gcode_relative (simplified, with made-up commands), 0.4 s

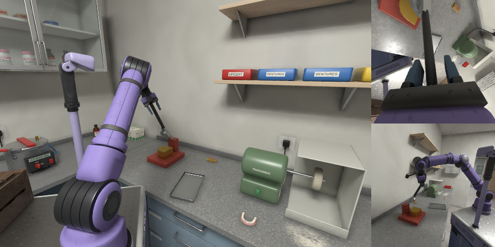R 423 608 378, 44 -23 -87, 90 10 43, 47. Camera 401 -505 593, 18 95 -26, 98 -19 0

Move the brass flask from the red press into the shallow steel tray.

G91 G1 X-25.3 Y49.2 Z8.6 A7.2 B3.8 C-5.5 S86.9
